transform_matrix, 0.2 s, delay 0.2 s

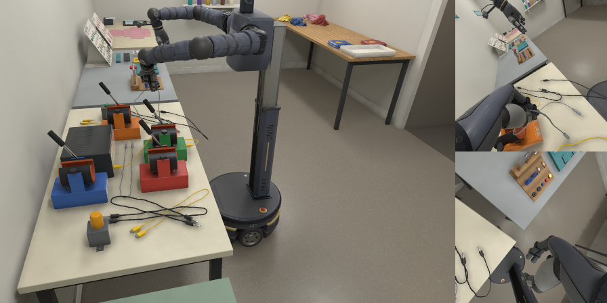R 441 -372 1130, -24 63 -74, -14 -78 -61, 28, tips 15 25 124, 24 69 126, 6 68 125, -10 40 66, -22 39 59. L 536 81 1075, -10 0 -99, -7 100 0, 0, tips 15 -46 125, 25 -49 125, 4 -46 125, -10 -43 56, -22 -41 51. Base. Camera 596 1749 1711, -23 -82 -52, -97 24 4
right matrix: 0.961 -0.140 -0.237 0.441 0.042 -0.776 0.629 -0.372 -0.272 -0.615 -0.740 1.130; gripper: 0.028; thumb: 0.015 0.025 0.124; index: 0.024 0.069 0.126; middle: 0.006 0.068 0.125; ring: -0.010 0.040 0.066; little: -0.022 0.039 0.059
left matrix: -0.992 -0.075 -0.104 0.536 -0.075 0.997 -0.003 0.081 0.104 0.005 -0.995 1.075; gripper: 0.000; thumb: 0.015 -0.046 0.125; index: 0.025 -0.049 0.125; middle: 0.004 -0.046 0.125; ring: -0.010 -0.043 0.056; little: -0.022 -0.041 0.051
base: 0.000 0.000 0.000

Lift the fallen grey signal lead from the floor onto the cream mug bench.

right matrix: 0.961 -0.140 -0.238 0.441 0.042 -0.776 0.630 -0.372 -0.273 -0.615 -0.740 1.130; middle: 0.006 0.069 0.125; ring: -0.010 0.040 0.065; little: -0.021 0.039 0.059
left matrix: -0.995 -0.026 -0.101 0.533 -0.026 1.000 -0.003 0.048 0.101 -0.001 -0.995 1.027; thumb: 0.016 -0.062 0.118; index: 0.021 -0.039 0.121; middle: 0.005 -0.039 0.120; ring: -0.010 -0.043 0.055; little: -0.021 -0.041 0.051
